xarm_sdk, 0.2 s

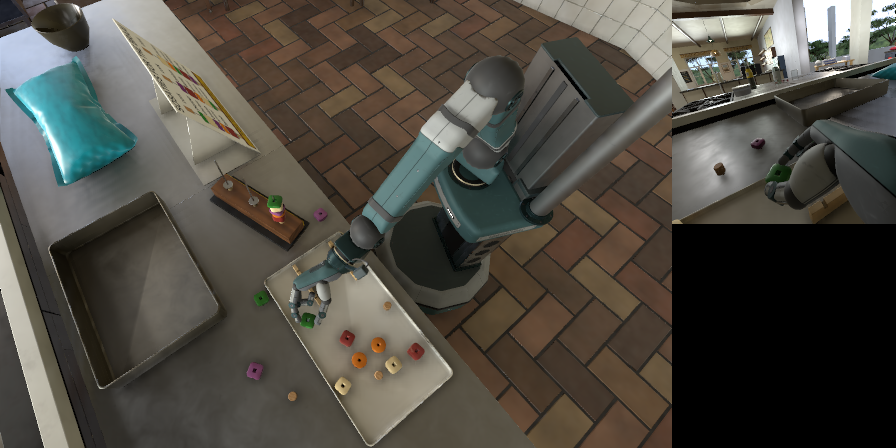R 620 326 54, 26 75 -61, 94 -33 0, 16, tips 15 26 124, 16 69 125, 6 44 67. Camera 583 477 810, -9 -43 -90, -97 23 -1
arm.set_servo_cartesian([620.3, 326.5, 53.6, 179.9, -52.2, 70.7])
arm.set_gripper_position(137)
arm.move_thumb(15.2, 25.7, 124.2)
arm.move_index(15.6, 68.8, 125.3)
arm.move_middle(6.3, 43.7, 66.7)

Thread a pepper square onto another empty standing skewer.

arm.set_servo_cartesian([629.2, 288.5, 83.5, 179.9, -52.2, 67.2])
arm.set_gripper_position(9)
arm.move_thumb(15.4, 30.5, 123.4)
arm.move_index(16.2, 64.0, 124.4)
arm.move_middle(6.3, 43.7, 66.5)
